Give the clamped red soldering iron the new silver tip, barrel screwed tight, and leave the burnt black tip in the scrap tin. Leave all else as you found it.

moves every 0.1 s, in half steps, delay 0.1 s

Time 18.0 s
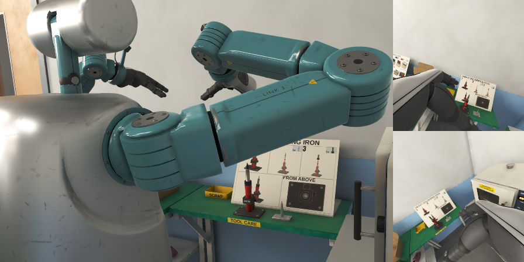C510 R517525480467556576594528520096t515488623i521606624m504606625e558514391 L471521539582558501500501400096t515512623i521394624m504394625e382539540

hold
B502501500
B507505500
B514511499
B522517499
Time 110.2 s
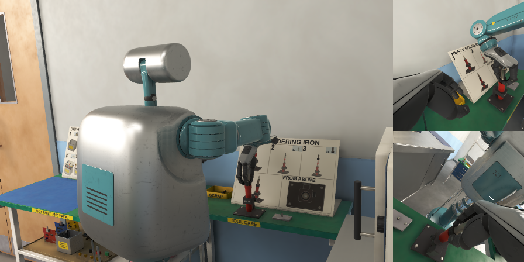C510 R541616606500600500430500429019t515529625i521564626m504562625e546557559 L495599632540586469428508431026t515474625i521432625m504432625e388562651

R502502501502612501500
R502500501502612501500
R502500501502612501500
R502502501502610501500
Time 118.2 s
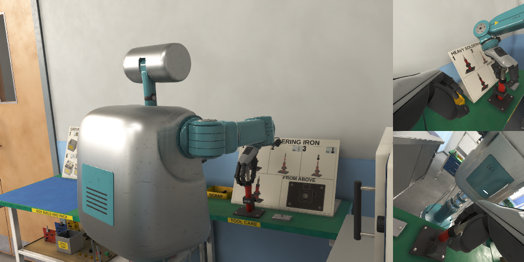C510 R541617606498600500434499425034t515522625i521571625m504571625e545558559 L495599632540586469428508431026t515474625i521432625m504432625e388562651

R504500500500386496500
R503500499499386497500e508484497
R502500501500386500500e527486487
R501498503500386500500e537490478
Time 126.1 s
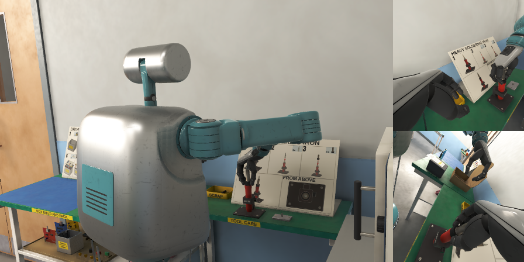C510 R541617605500600500434500575018t509529624i522561625m504564625e574552522 L495599632540586469428508431026t515474625i521432625m504432625e388562651

R505498504501510498500t515527490i498487495
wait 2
R507500505t513521494i498490497m500491497
Rt505507499i499497499m500497499
Rt500499500i500501500m500501500
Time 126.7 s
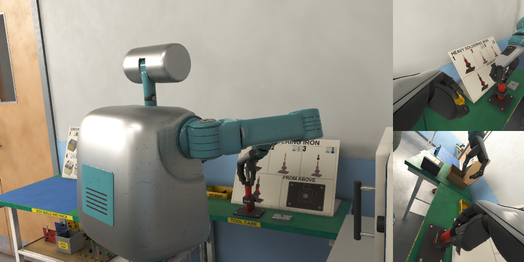C510 R541617605500600500440500580019t508529624i522562625m504565626e575550521 L495599632540586469428508431026t515474625i521432625m504432625e388562651

R507496505t500499500i500501500m500501500
R505476504t500499500i500501500m500502500
R502454501500500500500t500498500i500501500m500503500
R500434500500496500500t501494500i500504500m500506500
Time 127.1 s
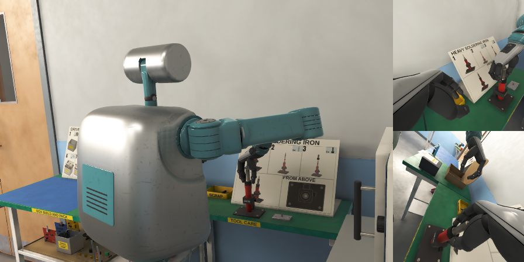C510 R541614606500600500441500581024t508527624i522565625m504566626e575549521 L495599632540586469428508431026t515474625i521432625m504432625e388562651

R500422500500494500500t504490500i499511500m500510500
R500408500500492500500t505491500
R500398496501490498500t505495500i499507500
R494398483509488493500
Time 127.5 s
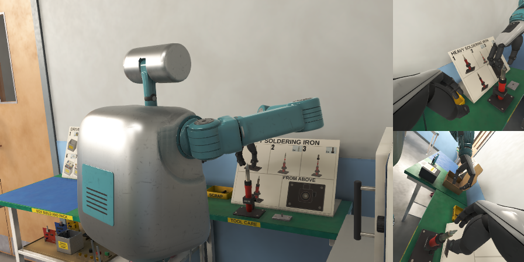C510 R541596606500600501437500578043t512518624i521575625m504576626e575542519 L495599632540586469428508431026t515474625i521432625m504432625e388562651

R488408470518490488500
R483432457526492484500e505458433
R480452451531494482500
R481462450531496482500
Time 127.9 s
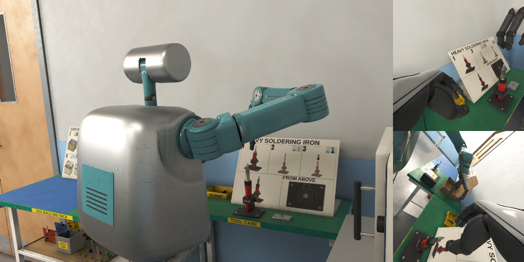C510 R539578599510598516432495573045t514517624i521576625m504577626e575533510 L495599632540586469428508431026t515474625i521432625m504432625e388562651

R480466451530496484500
R485474462525496486500
R489482472517498489500
R495490485509498495500
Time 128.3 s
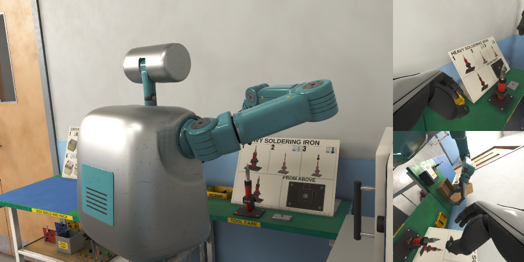C510 R536572591520591536429488570045t514517624i521576625m504577626e576530495 L495599632540586469428508431026t515474625i521432625m504432625e388562651

R498496495
hold
R500500500500500500500
hold
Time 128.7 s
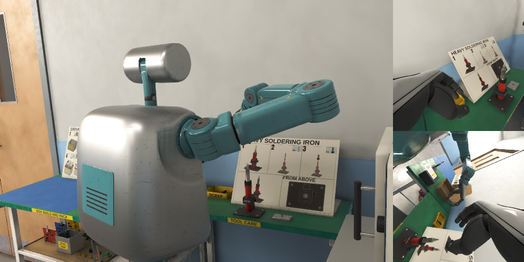C510 R536571590521590538429488569045t514517624i521576625m504577626e576530492 L495599632540586469428508431026t515474625i521432625m504432625e388562651

hold
hold
hold
hold
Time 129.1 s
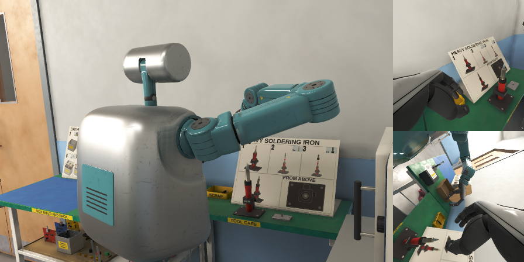C510 R536571590521590538429487569045t514517624i521576625m504577626e576530492 L495599632540586469428508431026t515474625i521432625m504432625e388562651

hold
hold
hold
hold
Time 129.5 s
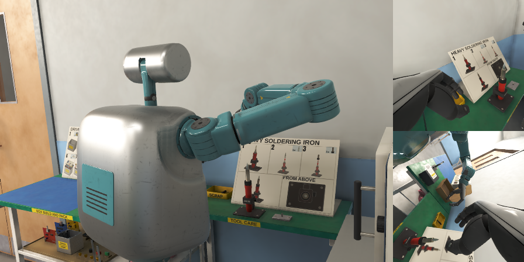C510 R536571590521590538429487569045t514517624i521576625m504577626e576530492 L495599632540586469428508431026t515474625i521432625m504432625e388562651

done
